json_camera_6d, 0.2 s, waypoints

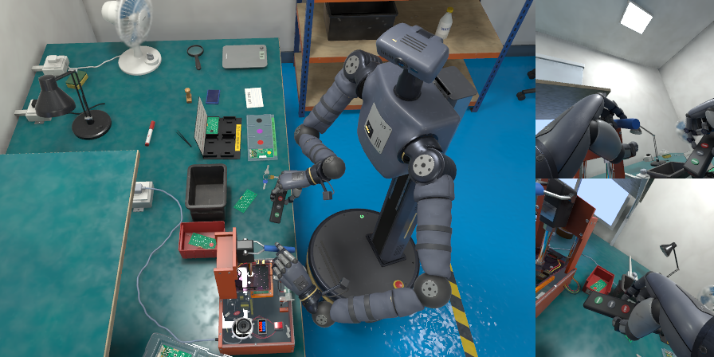R 41 72 1587, -37 61 70, -93 -24 -28, 20, tips 16 23 124, 16 69 125, 6 45 63, -10 43 56, -22 42 51. L 41 214 1406, -50 -57 65, 36 55 76, 26, tips 15 -17 124, 15 -74 126, 7 -43 74, -10 -40 66, -22 -39 60. Base. Camera 1542, 0 -59 -81
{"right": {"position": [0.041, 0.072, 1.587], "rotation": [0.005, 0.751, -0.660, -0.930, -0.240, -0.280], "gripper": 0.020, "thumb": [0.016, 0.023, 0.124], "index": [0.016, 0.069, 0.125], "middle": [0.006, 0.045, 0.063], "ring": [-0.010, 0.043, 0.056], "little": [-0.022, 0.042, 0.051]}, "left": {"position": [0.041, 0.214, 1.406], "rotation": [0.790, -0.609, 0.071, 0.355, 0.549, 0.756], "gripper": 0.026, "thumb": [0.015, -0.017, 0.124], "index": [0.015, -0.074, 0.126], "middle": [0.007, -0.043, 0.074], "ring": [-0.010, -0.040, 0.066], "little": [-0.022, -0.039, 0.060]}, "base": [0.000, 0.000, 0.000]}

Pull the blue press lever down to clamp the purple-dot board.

{"right": {"position": [0.042, 0.071, 1.586], "rotation": [-0.004, 0.746, -0.666, -0.930, -0.247, -0.271], "gripper": 0.005, "thumb": [0.019, 0.048, 0.117], "index": [0.019, 0.044, 0.117], "middle": [0.007, 0.045, 0.063], "ring": [-0.011, 0.044, 0.055], "little": [-0.021, 0.041, 0.051]}, "left": {"position": [0.041, 0.219, 1.409], "rotation": [0.790, -0.609, 0.071, 0.355, 0.549, 0.757], "gripper": 0.026, "thumb": [0.015, -0.017, 0.124], "index": [0.014, -0.074, 0.125], "middle": [0.007, -0.043, 0.074], "ring": [-0.010, -0.041, 0.066], "little": [-0.021, -0.040, 0.060]}, "base": [0.000, 0.000, 0.000]}
